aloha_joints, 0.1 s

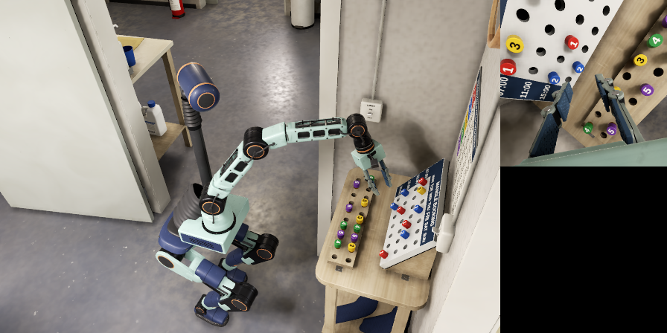R joints -14 29 6 57 -10 73 65, 662 168 930, 39 0 -92, -65 -71 -28, 45. Torso joints 52. Base. Camera 748 -1003 2115, -34 65 -68, 92 38 -10
[-0.250, 0.501, 0.104, 0.995, -0.182, 1.268, 1.133, 0.33, 0.052, 0.000, 0.000, 0.000]

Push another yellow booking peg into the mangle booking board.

[-0.236, 0.551, 0.119, 0.936, -0.132, 1.430, 1.115, 0.33, 0.052, 0.000, 0.000, 0.000]
